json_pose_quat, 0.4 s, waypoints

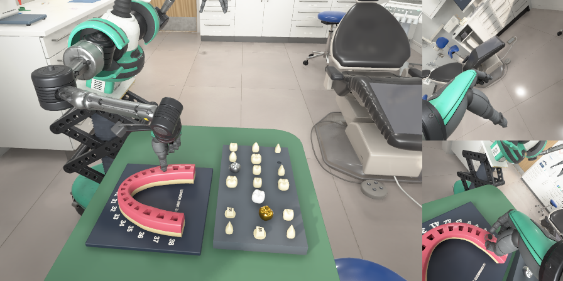R 377 -537 76, 1 1 -100, -35 94 0, 12, tips 15 28 125, 15 66 125, 6 43 74, -10 40 66, -21 39 60. L 408 435 279, 0 0 -100, -100 0 0, 96, tips 15 12 123, 21 -106 124, 4 -106 125, -13 -107 122, -28 -104 102. Base. Camera 584 -1186 584, -10 83 -55, 99 11 -1
{"right": {"position": [0.377, -0.537, 0.076], "rotation": [0.004, -0.178, 0.984, 0.003], "gripper": 0.012, "thumb": [0.015, 0.028, 0.125], "index": [0.015, 0.066, 0.125], "middle": [0.006, 0.043, 0.074], "ring": [-0.010, 0.040, 0.066], "little": [-0.021, 0.039, 0.060]}, "left": {"position": [0.408, 0.435, 0.279], "rotation": [0.000, -0.707, 0.707, -0.002], "gripper": 0.096, "thumb": [0.015, 0.012, 0.123], "index": [0.021, -0.106, 0.124], "middle": [0.004, -0.106, 0.125], "ring": [-0.013, -0.107, 0.122], "little": [-0.028, -0.104, 0.102]}, "base": [0.000, 0.000, 0.000]}

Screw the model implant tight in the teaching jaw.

{"right": {"position": [0.377, -0.537, 0.074], "rotation": [0.001, -0.176, 0.984, 0.001], "gripper": 0.002, "thumb": [0.015, 0.034, 0.125], "index": [0.015, 0.058, 0.125], "middle": [0.007, 0.044, 0.073], "ring": [-0.010, 0.040, 0.065]}, "left": {"rotation": [-0.001, -0.707, 0.707, 0.000]}}
